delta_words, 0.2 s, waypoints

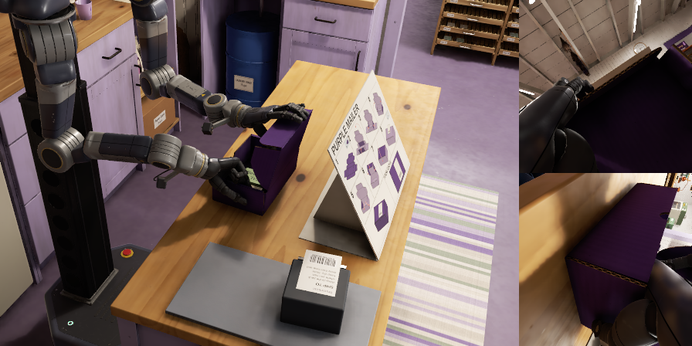R -1 874 1098, 72 56 -41, 41 13 90, 8, tips 15 35 124, 23 59 125, 6 57 124, -10 43 56, -22 42 51. L 103 768 1191, 71 49 -50, -40 87 28, 96, tips 15 25 116, 21 -130 107, 4 -130 108, -12 -131 104, -31 -126 82. Base. Camera 1810, 2 59 81, 100 -4 0

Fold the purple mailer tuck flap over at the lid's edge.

R right 0 tipaway 0 open 10t500494500i500506500m500506500r500500501l501499501 L left 5 up 17 away 5 tipaway 1 ccw 1 tipleft 2t500496502i500499500m500500500r500500500l500500501 B500500500
